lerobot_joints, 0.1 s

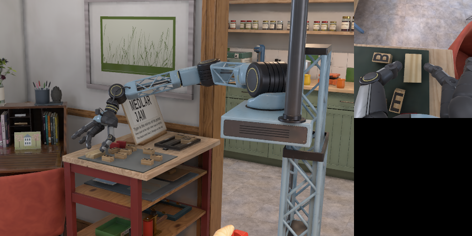R joints 52 92 75 78 125 -57 -159, 851 -53 49, 11 57 -81, 99 -17 2, 56, tips 0 -40 176, 30 125 157, 0 39 178, -30 125 157. Torso joints 637. Base. Camera -229 1670 616, 36 -91 -21, -93 -37 1
{"j1.pos": 52.0, "j2.pos": 91.5, "j3.pos": 75.5, "j4.pos": 77.9, "j5.pos": 125.1, "j6.pos": -57.2, "j7.pos": -158.6, "grip.pos": 37, "thumb_x.pos": 0.0, "thumb_y.pos": -40.3, "thumb_z.pos": 176.2, "index_x.pos": 30.3, "index_y.pos": 124.6, "index_z.pos": 157.0, "middle_x.pos": 0.0, "middle_y.pos": 38.6, "middle_z.pos": 178.2, "ring_x.pos": -30.3, "ring_y.pos": 124.9, "ring_z.pos": 156.8, "t1.pos": 637.1, "forward.pos": 0.0, "left.pos": 0.0, "turn_left.pos": 0.0}

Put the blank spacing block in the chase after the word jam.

{"j1.pos": 51.8, "j2.pos": 92.5, "j3.pos": 75.1, "j4.pos": 77.3, "j5.pos": 124.6, "j6.pos": -56.9, "j7.pos": -159.2, "grip.pos": 37, "thumb_x.pos": 0.0, "thumb_y.pos": -40.5, "thumb_z.pos": 176.2, "index_x.pos": 30.3, "index_y.pos": 124.7, "index_z.pos": 156.9, "middle_x.pos": 0.0, "middle_y.pos": 38.7, "middle_z.pos": 178.2, "ring_x.pos": -30.3, "ring_y.pos": 124.5, "ring_z.pos": 156.8, "t1.pos": 637.1, "forward.pos": 0.0, "left.pos": 0.0, "turn_left.pos": 0.0}
